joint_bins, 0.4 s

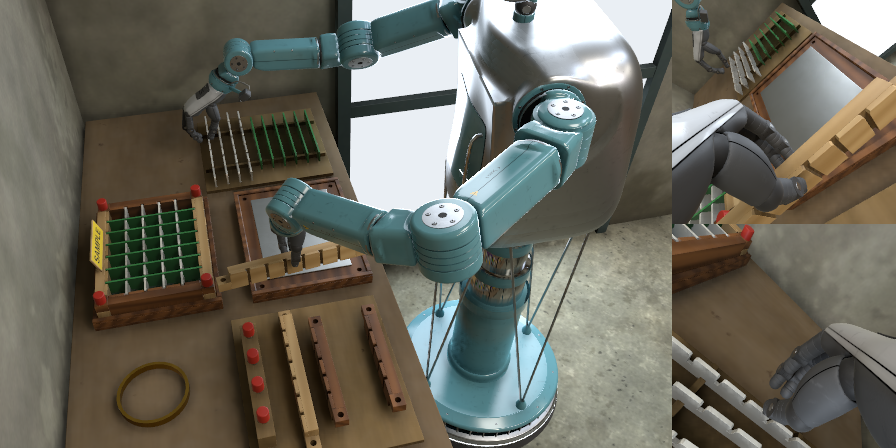R joints 63 21 -31 43 39 -55 -4, 696 -302 71, 0 0 -100, 99 13 0, 12, tips 15 33 124, 21 60 125, 4 60 125. L joints 94 47 -102 92 108 -50 -41, 503 181 125, -1 10 -100, -22 97 10, 19, tips 16 -30 124, 21 -64 125, 5 -64 126. Torso joints 318. Base. Camera 507 1091 1065, -7 -72 -69, -100 10 0

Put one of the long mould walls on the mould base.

129 127 128 124 128 130 126 32 128 128 128 128 128 128 128 128 128 143 114 106 137 84 154 231 11 127 128 129 128 128 128 128 129 128 130 128 128 128
